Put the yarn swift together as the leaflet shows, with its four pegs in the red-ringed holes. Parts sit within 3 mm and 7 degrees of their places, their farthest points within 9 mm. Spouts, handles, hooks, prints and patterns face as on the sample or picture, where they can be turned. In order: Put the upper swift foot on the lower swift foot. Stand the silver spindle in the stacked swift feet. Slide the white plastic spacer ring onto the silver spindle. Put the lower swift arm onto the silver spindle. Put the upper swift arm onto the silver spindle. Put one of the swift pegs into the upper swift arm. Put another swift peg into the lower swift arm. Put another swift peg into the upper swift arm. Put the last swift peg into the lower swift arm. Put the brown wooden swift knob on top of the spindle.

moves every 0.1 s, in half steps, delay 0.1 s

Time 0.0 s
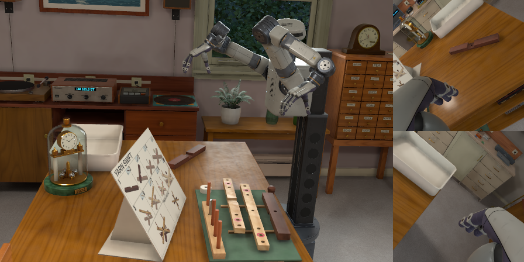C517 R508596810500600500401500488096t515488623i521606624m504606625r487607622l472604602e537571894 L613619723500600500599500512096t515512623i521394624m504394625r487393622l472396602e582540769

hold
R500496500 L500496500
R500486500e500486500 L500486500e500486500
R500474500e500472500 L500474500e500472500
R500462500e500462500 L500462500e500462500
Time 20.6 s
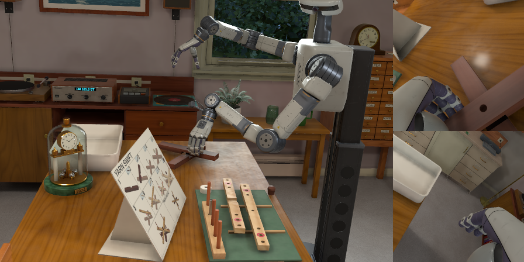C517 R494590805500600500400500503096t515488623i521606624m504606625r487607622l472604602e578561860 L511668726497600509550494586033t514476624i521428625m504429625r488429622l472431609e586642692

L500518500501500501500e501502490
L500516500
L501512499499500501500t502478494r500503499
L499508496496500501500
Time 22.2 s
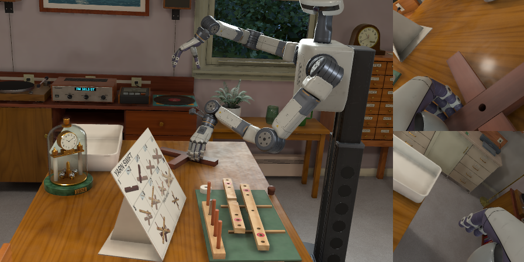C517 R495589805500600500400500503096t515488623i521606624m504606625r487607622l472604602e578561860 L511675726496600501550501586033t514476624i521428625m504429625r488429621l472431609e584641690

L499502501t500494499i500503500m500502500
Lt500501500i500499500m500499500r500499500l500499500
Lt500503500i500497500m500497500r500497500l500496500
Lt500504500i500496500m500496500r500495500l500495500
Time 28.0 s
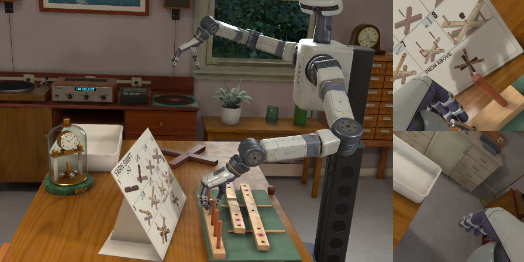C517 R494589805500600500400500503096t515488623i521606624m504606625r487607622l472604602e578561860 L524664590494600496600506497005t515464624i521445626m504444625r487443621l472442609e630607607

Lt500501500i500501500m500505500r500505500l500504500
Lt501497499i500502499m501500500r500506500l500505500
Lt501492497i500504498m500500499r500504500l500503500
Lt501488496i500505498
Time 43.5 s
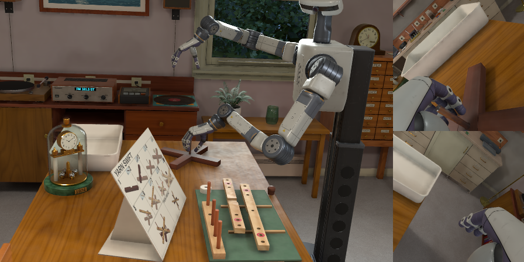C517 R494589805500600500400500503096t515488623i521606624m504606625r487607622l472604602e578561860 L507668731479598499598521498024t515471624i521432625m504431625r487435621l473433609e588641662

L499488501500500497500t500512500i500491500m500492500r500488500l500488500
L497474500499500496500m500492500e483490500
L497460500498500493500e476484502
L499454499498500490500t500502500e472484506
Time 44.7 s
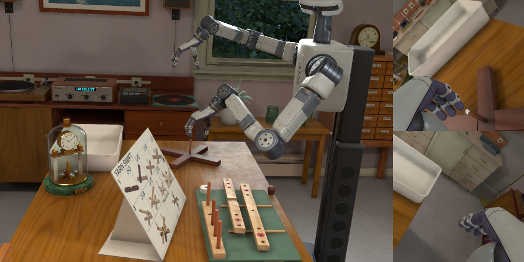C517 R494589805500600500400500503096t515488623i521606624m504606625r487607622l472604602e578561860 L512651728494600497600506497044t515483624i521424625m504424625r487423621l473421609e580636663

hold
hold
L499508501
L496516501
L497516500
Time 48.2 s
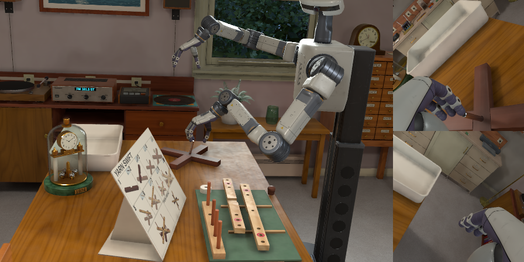C517 R495589805500600500400500503096t515488623i521606624m504606625r487607622l472604602e578561860 L512655728490600498599510497039t515483624i521433624m504424625r487423621l473421609e584638662

L503530497i501495502
Li501492502
L501526499i501491503
L500522497i501489503
L497520497i501488502
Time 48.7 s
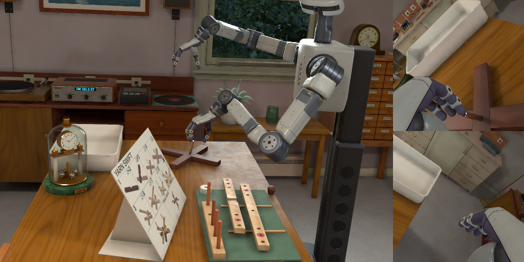C517 R495589805500600500400500503096t515488623i521606624m504606625r487607622l472604602e578561860 L512655728491600498600509497040t515483624i521432625m504424625r487423621l473421609e583638662

L496518499i500487502
L496516499i500487501
L499514499i500491501
Li500497500
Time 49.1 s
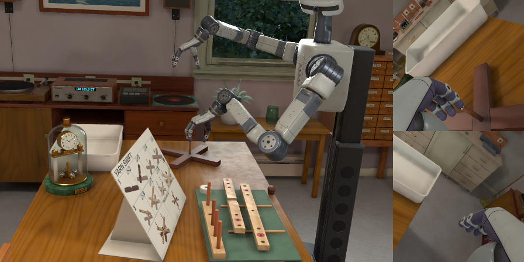C517 R494589805500600500400500503096t515488623i521606624m504606625r487607622l472604602e578561860 L512655728492600498600508497047t515483624i521418626m504424625r487423621l473421609e583638662

Li500501500
Li500505500
Li500506500
Li500508500
Li500510499
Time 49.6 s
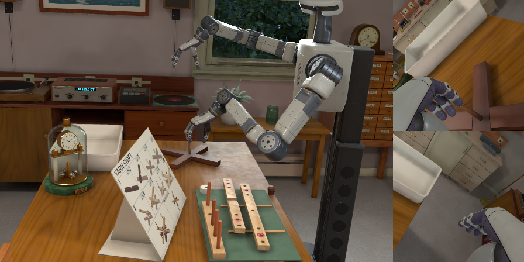C517 R494589805500600500400500503096t515488623i521606624m504606625r487607622l472604602e578561860 L512656728493600497600507497048t515483624i521416626m504424625r487423621l473421609e583637663

Li500510499
Li500510499
Li500509499
hold
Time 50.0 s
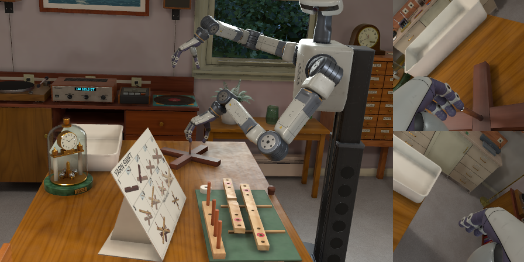C517 R494589805500600500400500503096t515488623i521606624m504606625r487607622l472604602e578561860 L512656728493600497600507497044t515483624i521422625m504424625r487423621l473421609e583637663

hold
Li499504500
L501502499
L501492499i499503500
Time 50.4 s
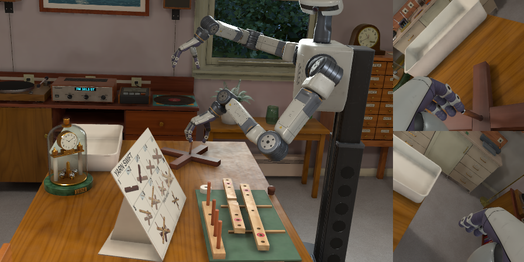C517 R494589805500600500400500503096t515488623i521606624m504606625r487607622l472604602e578561860 L512656728493600497600507497042t515483624i521426625m504424625r487423621l473421609e583637663

L503486500i500502500
L506486500i500499500
L508492500i501496500
hold
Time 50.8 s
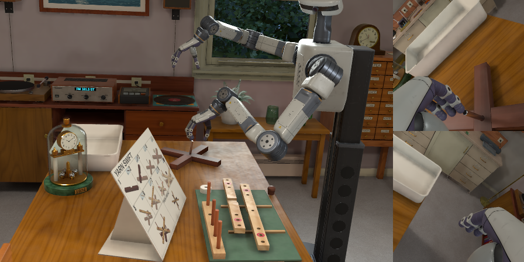C517 R494589805500600500400500503096t515488623i521606624m504606625r487607622l472604602e578561860 L513654728494600497600506497042t515483624i521427625m504424625r487423621l473421609e582637663

L501500499
hold
hold
L501506499
L504512496
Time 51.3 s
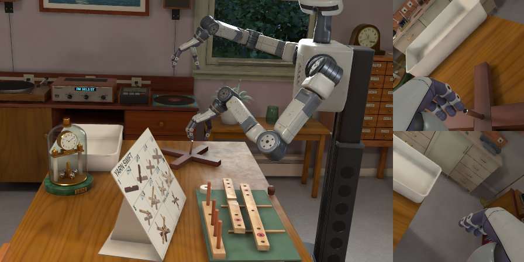C517 R494589805500600500400500503096t515488623i521606624m504606625r487607622l472604602e578561860 L513653728494600497600506497043t515483624i521424625m504424625r487423621l473421609e582637663

L504516496
L501514499
L497510500
L494512503i500499501e496496499
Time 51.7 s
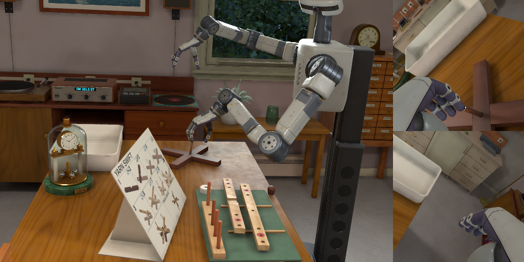C517 R494589805500600500400500503096t515488623i521606624m504606625r487607622l472604602e578561860 L513655727493600497600507497043t515483624i521425625m504424625r487423621l473421609e584638662

L492514503
L492516503i500497501
L496520501i500495501
L499524499i500493501
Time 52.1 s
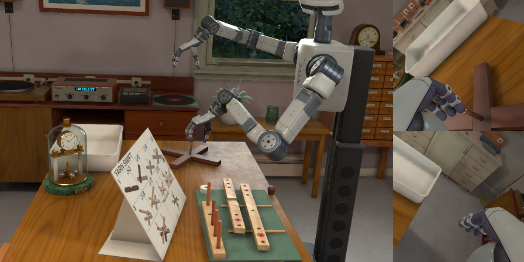C517 R494589805500600500400500503096t515488623i521606624m504606625r487607622l472604602e578561860 L512655728492600498600508497042t515483624i521428625m504424625r487423621l473421609e583637662

L501530499i500493502
L503536497i500494502
L504540496
L504542493i500504500
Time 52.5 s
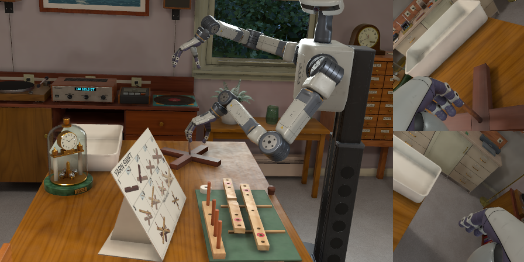C517 R495589805500600500400500503096t515488623i521606624m504606625r487607622l472604602e578561860 L512656728490599498599510497047t515483624i521417626m504424625r487423621l473421609e583637662

L503548494i500505500
L503550494i500508500
L503550494i500509501
Li500511501
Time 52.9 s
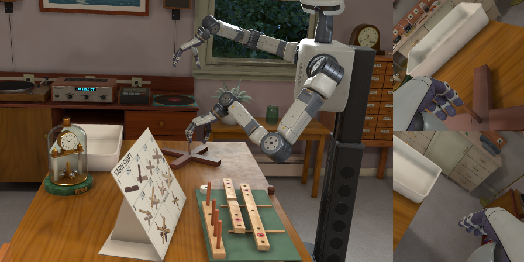C517 R495589805499600500400499503096t515488623i521606624m504606625r487607622l472604602e578561860 L512657728487599499599513497048t515483624i521416625m504424625r487423621l473421609e585638661

Li500512500
Li500514500
Li500515500
L503548491493498476500i500516500
L503546491494498469500i500517499
L503546491494500466500i499518499
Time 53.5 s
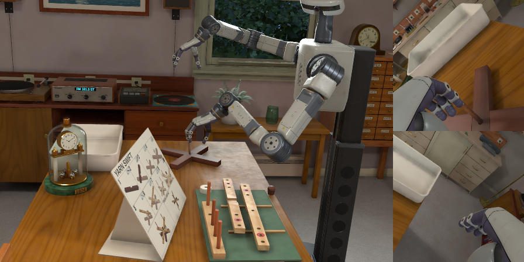C517 R495589805499600500400499503096t515488623i521606624m504606625r487607622l472604602e578561860 L512656728488599499599512498047t515483624i521417626m504424625r487423621l473421609e584638661

L504546490492500465500i499518498
L504540490494500469500i499516498
L503532491494500475500i500503500
L500518497497500489500i500495502
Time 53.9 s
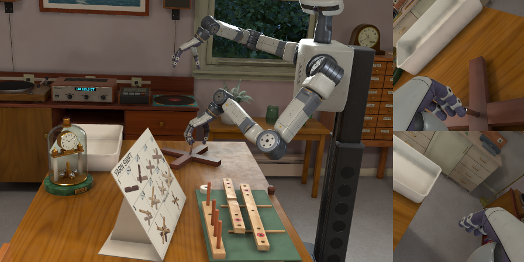C517 R494589805500600500400500503096t515488623i521606624m504606625r487607622l472604602e578561860 L512660727504600497600496498036t515483624i521438623m504424625r487423621l473421609e582637663

L501508501500500503500i500492502
L504506501500500511500i500490502
L504506501499500513500i500491501
L501506501500500511500i501491501
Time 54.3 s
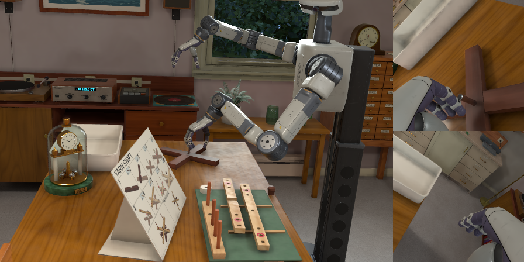C517 R494589805500600500400500503096t515488623i521606624m504606625r487607622l472604602e578561860 L513663726504600497600496498040t515482624i520431625m504424625r487423621l473421609e583638663

L500506500500500508500i501493500
Li501495500
hold
Li500499500
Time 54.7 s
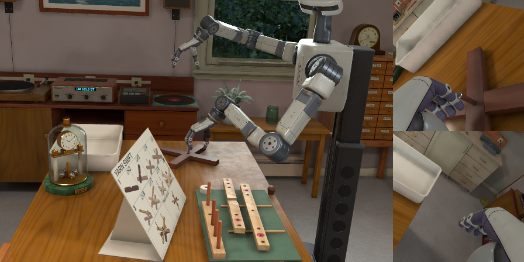C517 R494589805500600500400500503096t515488623i521606624m504606625r487607622l472604602e578561860 L513663726498600496600502498044t515482624i521423626m504424625r487423621l473421609e585639662

hold
hold
L500490497500500503500i500501500
L500476497
L500464500500500503500
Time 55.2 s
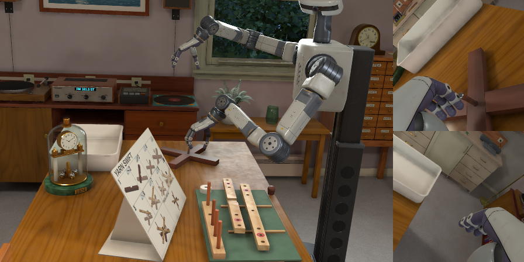C517 R494589805500600500400500503096t515488623i521606624m504606625r487607622l472604602e578561860 L513661726497600496600503498044t515482624i521423626m504424625r487423621l473421609e584638661

L497460506501500504500i500501500
L493472516e483492509
L492490523500500503500
L495500517
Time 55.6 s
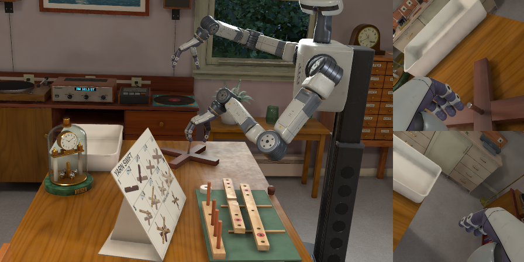C517 R494589805500600500400500503096t515488623i521606624m504606625r487607622l472604602e578561860 L512655728494600497600506498044t515482624i521423626m504424625r487423621l473421609e582637663

hold
hold
hold
L500508500
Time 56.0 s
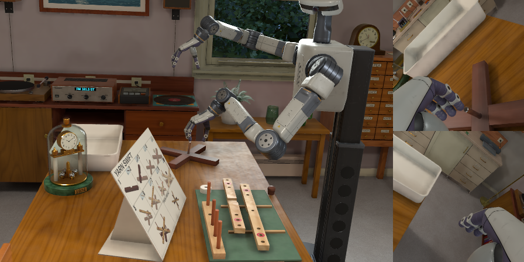C517 R494589805500600500400500503096t515488623i521606624m504606625r487607622l472604602e578561860 L511655730494600497600506498044t515482624i521423626m504424625r487423621l473421609e581637664

L500516500
L501518499
L501516499
L499514499
